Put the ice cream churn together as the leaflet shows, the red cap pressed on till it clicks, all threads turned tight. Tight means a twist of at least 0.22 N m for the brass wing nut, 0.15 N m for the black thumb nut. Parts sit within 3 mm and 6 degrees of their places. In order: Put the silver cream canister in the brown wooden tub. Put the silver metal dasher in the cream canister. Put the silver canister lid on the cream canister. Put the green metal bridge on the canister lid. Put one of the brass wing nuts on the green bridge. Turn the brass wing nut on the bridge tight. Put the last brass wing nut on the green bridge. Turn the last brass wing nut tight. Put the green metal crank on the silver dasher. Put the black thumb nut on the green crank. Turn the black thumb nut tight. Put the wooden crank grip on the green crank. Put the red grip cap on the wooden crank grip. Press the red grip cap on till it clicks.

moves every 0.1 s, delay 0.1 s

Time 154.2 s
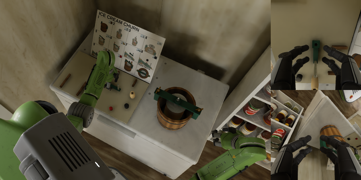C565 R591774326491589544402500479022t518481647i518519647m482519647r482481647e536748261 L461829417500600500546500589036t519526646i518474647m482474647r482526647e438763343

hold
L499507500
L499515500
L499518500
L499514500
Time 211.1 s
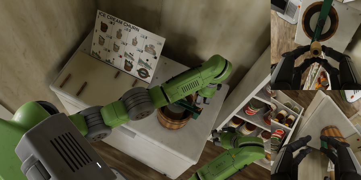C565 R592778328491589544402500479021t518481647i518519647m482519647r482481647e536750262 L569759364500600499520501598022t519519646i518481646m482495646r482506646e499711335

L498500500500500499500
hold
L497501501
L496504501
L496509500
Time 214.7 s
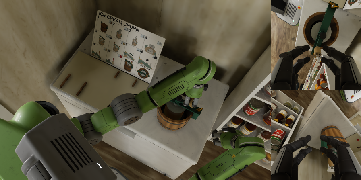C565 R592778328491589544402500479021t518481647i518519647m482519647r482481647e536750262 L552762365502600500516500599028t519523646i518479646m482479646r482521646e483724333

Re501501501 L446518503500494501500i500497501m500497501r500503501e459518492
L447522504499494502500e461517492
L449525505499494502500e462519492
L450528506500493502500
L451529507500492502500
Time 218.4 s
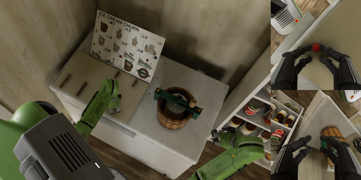C565 R591778328491589544402500479021t518481647i518519647m482519647r482481647e536751262 L467837382501600500472500596020t519518647i518482647m482483647r482517647e431768314

Lt500499500i500501500m500506500r500495500
Lm500506500r500495500
Lm500506500r500495500
Lm500506500r500495500
Lm500505500r500495500
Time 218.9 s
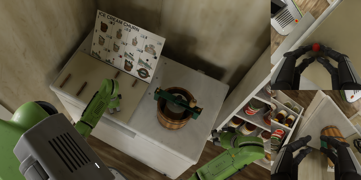C565 R591778328491589544402500479021t518481647i518519647m482519647r482481647e536751262 L467837382501600500472500596018t519517647i518483647m482491647r482510647e431768314

Lt500492497i500510496m500508496r500492496
Lt500480490i500528486m500525484r500475485
Lt500469482i500542473m500538470r500462471
Lt500467480i500545468m500541466r500459467
hold
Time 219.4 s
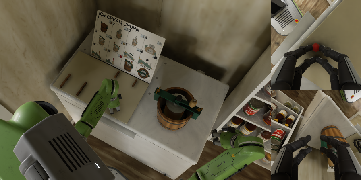C565 R591778328491589544402500479021t518481647i518519647m482519647r482481647e536751262 L467837382501600500472500596013t519514646i518485646m482496645r482505645e431768314

hold
L502487499
Re501499501 L505473498e501500501
L513462497500501500500
L521457495500503500500
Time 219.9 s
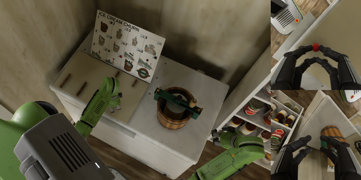C565 R591778328491589544402500479021t518481647i518519647m482519647r482481647e536751262 L469829382501600500472500596013t519514646i518485646m482496645r482505645e431767314

L526453494500504500500
L528454493499505500500
L530456494499506500500
L532457494500506500500
L533458493500506500500
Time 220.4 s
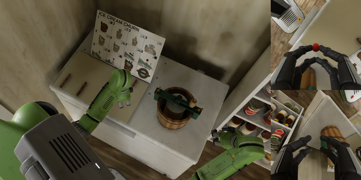C565 R592778328491589544402500479021t518481647i518519647m482519647r482481647e536751262 L484805379500600501481500598013t519514646i518485646m482496645r482505645e436760318

L534459493499507500500
L536460493499508500500
L537461492500508499500
L538462492500508499500
L539464492500508500500
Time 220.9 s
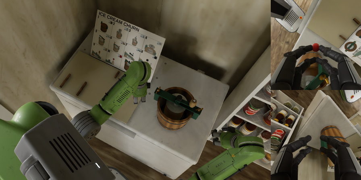C565 R592778328491589544402500479021t518481647i518519647m482519647r482481647e536751262 L504784375501600500494500600013t519514646i518485646m482496645r482505645e448747325

L541466491500507500500
L542468491500507499500
L543471491499508499500
L545473491500507499500
L546476491500507499500e536473508
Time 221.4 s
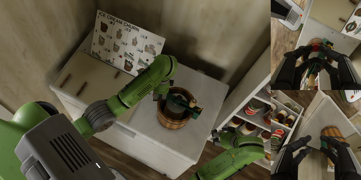C565 R592778328491589544402500479021t518481647i518519647m482519647r482481647e536751262 L527767371500600499508501600013t519514646i518485646m482496645r482505645e464732331

Re500497500 L547479491500506499500e537473507
L549483490500505498500
L550490490500505498500
L551496490500504498500
L548503491501503499500
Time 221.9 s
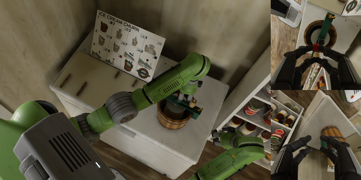C565 R592778328491589544402500479021t518481647i518519647m482519647r482481647e536750262 L554759366500600499518501598013t519514646i518485646m482496645r482505645e484719334

L538511493
L526515495
L511511498
L501504500
hold
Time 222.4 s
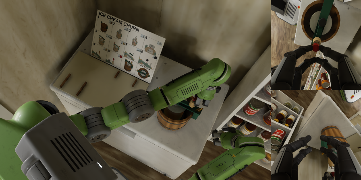C565 R592778328491589544402500479021t518481647i518519647m482519647r482481647e536750262 L569763364500600500520500598013t519514646i518485646m482496645r482505645e499715335

Lt499469482i500545468
hold
hold
L498500500
L498500500
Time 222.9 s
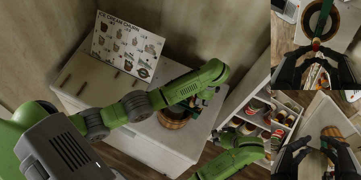C565 R592778328491589544402500479021t518481647i518519647m482519647r482481647e536750262 L569764364500600500520500598013t518514646i518485646m482496645r482505645e498716335

L497500500
hold
hold
hold
L497500501499500500500
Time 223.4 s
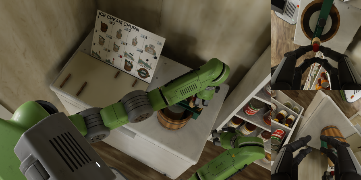C565 R592778328491589544402500479021t518481647i518519647m482519647r482481647e536750262 L569764364500600500520500598013t518514646i518485646m482496645r482505645e498716335

L497502502
L497504501
L498506500
L497507499
L497507499
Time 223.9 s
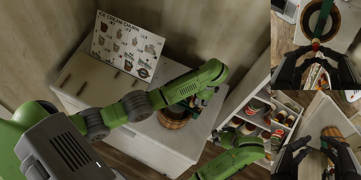C565 R592778328491589544402500479021t518481647i518519647m482519647r482481647e536750262 L569766364500600499520501598013t518514646i518485646m482496645r482505645e498717335

L497504499
hold
hold
hold
hold
hold
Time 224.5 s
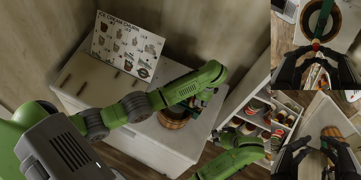C565 R592778328491589544402500479021t518481647i518519647m482519647r482481647e536750262 L569768364500600499520501598013t518514646i518485646m482496645r482505645e498719335

L497500499t501469482i499545467
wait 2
L497499500i499545467
Li499545467
Li499545467
Lt500476488i499537478m500532477r500468478
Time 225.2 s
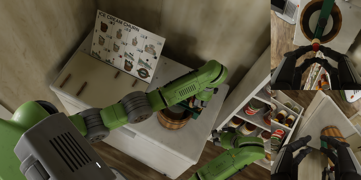C565 R592778328491589544402500479021t518481647i518519647m482519647r482481647e536750262 L569768364500600499520501598013t519514646i518485646m482496645r482505645e498719335

Lt500491497i500514495m500512494r500488494
Lt500501500i500500501m500499500r500500501
Lt500501500i500499500r500501500
Lt500501500i500499500m500499500r500501500
Lt500502499i500498499m500499499r500502499
Lt500506500i500495500m500494500r500507500
Lt500507500i500494500m500488501r500511501
Lt500504501i500496500m500488501r500511501
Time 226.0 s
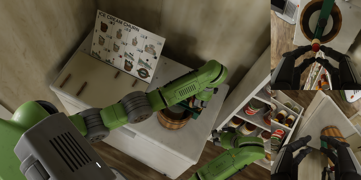C565 R592778328491589544402500479021t518481647i518519647m482519647r482481647e536750262 L568768364500600499520501598021t519518646i518482646m482492645r482509645e498719335

Lt500500501i500499500
L498498499t500498500i500502500
L497491499m500498500
L497484499501500500500t500497500i500502500m500503500r500497500
L498487499t500495500i500505500m500505500r500495500
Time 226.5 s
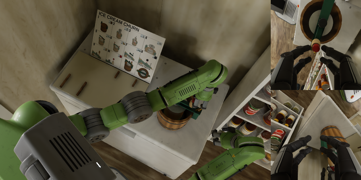C565 R592778328491589544402500479021t518481647i518519647m482519647r482481647e536750262 L568767364500600499520501598026t519521646i518479647m482481646r482520646e498718335

L498495499i500505500
Lt500495500i500505500m500505500r500495500
Lt500495500i500505500m500505500r500495500
Lt500495500i500505500m500505500r500495500
Lt500495500i500505500m500505500r500495500
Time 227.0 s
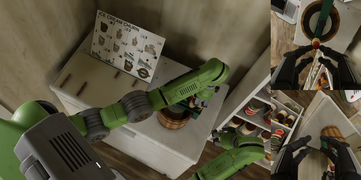C565 R592778328491589544402500479021t518481647i518519647m482519647r482481647e536750262 L569764364500600500520500598013t519514647i518485647m482487647r482514647e498716335

Lt500495500i500505500m500505500r500495500
Lt500495500i500505500m500505500r500495500
Lt500495500i500505500m500505500r500495500
Lt500496500i500505500r500496500
L497503500t500496498i500507497m500507497r500493497
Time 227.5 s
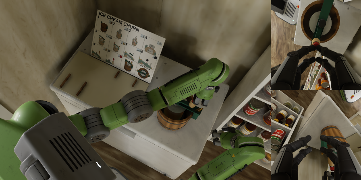C565 R592778328491589544402500479021t518481647i518519647m482519647r482481647e536750262 L569764364500600500520500598000t519507647i518492647m482493647r482507647e498716335

L497507500t500485492i500522488m500523488r500477488
L497509500t500490495i500515493m500516493r500484493
L497512499t500493497i500510496m500510496r500490496
L497516500
L498519500
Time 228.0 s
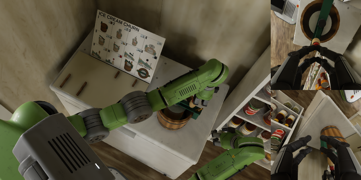C565 R591777327491589544402500479021t518481647i518519647m482519647r482481647e536750262 L569764364501600501520499598000t519506646i518493647m482494647r482506647e498717335

L497519500
L497517500
L497513500
L497507500
L497501500
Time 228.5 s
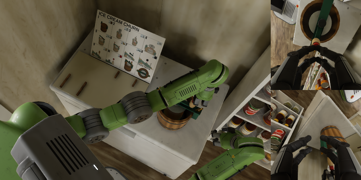C565 R591778327491589544402500479021t518481647i518519647m482519647r482481647e536750262 L569765364500600501520499598000t519506646i518492646m482494647r482506647e499717335

L497497500m500509496r500491496
L497496500t500499499i500505498m500504497r500496497
Lt500509500i500494499m500493499r500507499
Lt500515500i500487500m500486499r500514499
Lt500514500i500486500m500486500r500514500
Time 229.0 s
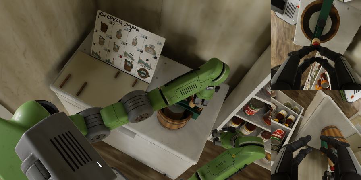C565 R592778328491589544402500479021t518481647i518519647m482519647r482481647e536750262 L569764364500600500520500598000t519507646i518493646m482493646r482507646e498717335

Li500490501
hold
hold
Li500499500
L497503499
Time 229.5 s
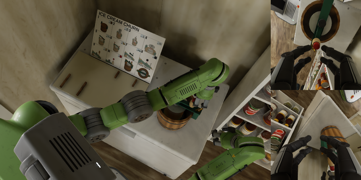C565 R592778328491589544402500479021t518481647i518519647m482519647r482481647e536750262 L569764364500600500520500598025t519521646i518480647m482480646r482521646e498717335

L497507499
L497509499
L498508500
L498505500
hold
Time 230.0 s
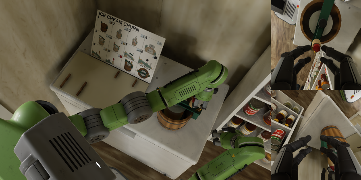C565 R592778328491589544402500479021t518481647i518519647m482519647r482481647e536750262 L568768364500600500520500598026t519521646i518479646m482479646r482521646e498719335

hold
Lt500498500i500502500m500502500r500498500
Lt500496500i500505500m500504500r500496500
Lm500504500r500496500
Lt500496500i500505500m500504500r500496500
Lt500496500i500505500m500504500r500496500
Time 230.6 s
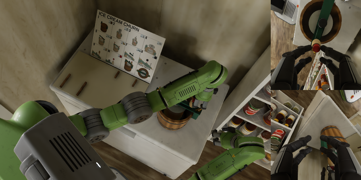C565 R592778328491589544402500479021t518481647i518519647m482519647r482481647e536750262 L568768364500600500520500598020t519518646i518483647m482482646r482518646e498719335

Lt500501500i500502500m500504500r500496500
Li500500499m500504500r500496500
Li500500499m500505500r500495500
hold
Lm500505500r500495500
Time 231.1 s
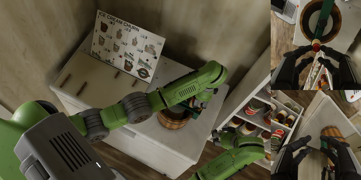C565 R592778328491589544402500479021t518481647i518519647m482519647r482481647e536750262 L568768364500600500520500598019t519519646i518484646m482489646r482512646e498719335

Lm500505500r500495500
Lm500505500r500495500
Lm500502500r500498500
Lt500487496i500518493m500517491r500483491
Lt500475488i500535481m500533477r500467477
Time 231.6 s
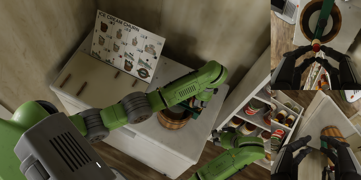C565 R592778328491589544402500479021t518481647i518519647m482519647r482481647e536750262 L568768364500600500520500598019t519519646i518484646m482493647r482507647e498720335

Lt500467481i500544469m500542465r500458465
Li500542470m500541467r500459467
L498496499
L498494499i500542471
L498494499
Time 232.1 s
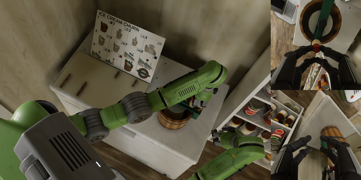C565 R592778328491589544402500479021t518481647i518519647m482519647r482481647e536750262 L568768364500600500520500598012t519515645i518487645m482496645r482505645e498720335

hold
hold
hold
L498499498
L498501497t500476488i500534480m500532478r500467478
L497501497t500492497i500513495m500512494r500488494
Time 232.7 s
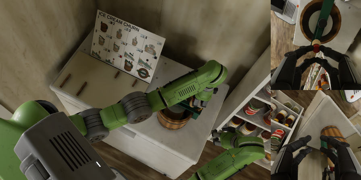C565 R592778328491589544402500479021t518481647i518519647m482519647r482481647e536750262 L568768364500600500520500598012t519515645i518487645m482496645r482505645e498719335

Lt500501500i500500501m500500501r500501500
Lt500501500i500499500m500499500
Lt500501499i500498499m500499499r500501499
Lt500501499i500498499m500498499r500501499
Lt500505500i500495500m500493500r500506500
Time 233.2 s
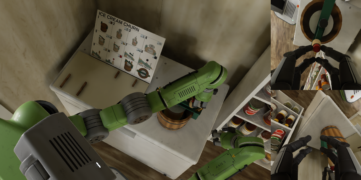C565 R592778328491589544402500479021t518481647i518519647m482519647r482481647e536750262 L568768363500600500520500598018t519519646i518485646m482493645r482507645e497720334

Lt500508501i500492501m500486501r500514501
Li500494501m500486501
Lt499502501r500510501
L498497500t499501500i500496500m500493500r500507500
L497487500t500506500i500491500m500490500r500510500
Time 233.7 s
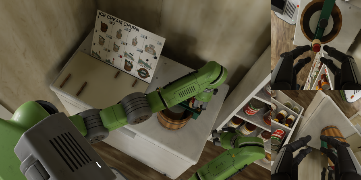C565 R592778328491589544402500479021t518481647i518519647m482519647r482481647e536750262 L568768363500600500520500598032t519526647i518478646m482479646r482521646e497720334

L493477502500499500500t500508500i500490500m500489500r500511500
L478477510500495500500t500506500i500492500
L463484519500491500500
L454491524500486500500
L451495525500482500500
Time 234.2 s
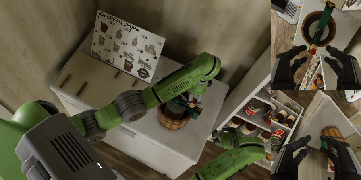C565 R592778327491589544402500479021t518481647i518519647m482519647r482481647e536750262 L558759369501600500511500599049t518533646i518468647m482468646r482532646e492718336

L451498526499480501500
L452498525499479501500
L452498525500478501500
L452498525500479501500
L453499525499482501500
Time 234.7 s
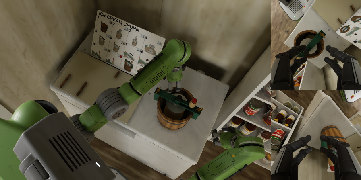C565 R592778328491589544402500479021t518481647i518519647m482519647r482481647e536750262 L533758382501600500474500596050t518533646i518467646m482467646r482532646e475722339

L455502524499486501500
Re501501501 L464507519500491501500e481502504
L475510512e488504502
L487507506e495503501
hold
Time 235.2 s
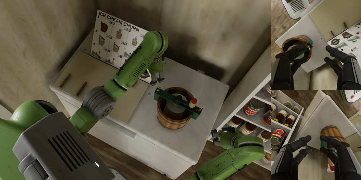C565 R591778328491589544402500479021t518481647i518519647m482519647r482481647e536750262 L515761392501600500457501590050t518533646i518467646m482467646r482533646e463724341

L499499499
hold
hold
hold
hold
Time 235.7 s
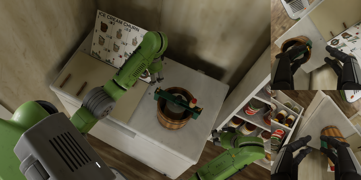C565 R592778328491589544402500479021t518481647i518519647m482519647r482481647e536750262 L515761392500600500457500590050t518533646i518467646m482467646r482533646e463724341

hold
hold
hold
hold
hold
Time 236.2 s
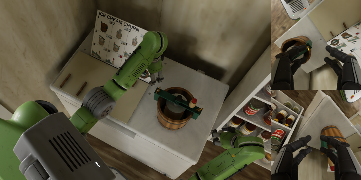C565 R592778328491589544402500479021t518481647i518519647m482519647r482481647e536750262 L515761392500600500457500590050t518533646i518467646m482467646r482533646e463724341

hold
hold
hold
hold
hold
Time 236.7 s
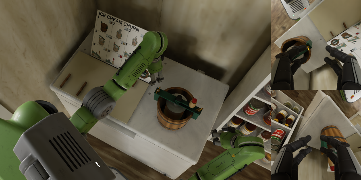C565 R592778328491589544402500479021t518481647i518519647m482519647r482481647e536750262 L515761392500600500457500590050t518533646i518467646m482467646r482533646e463724341

done
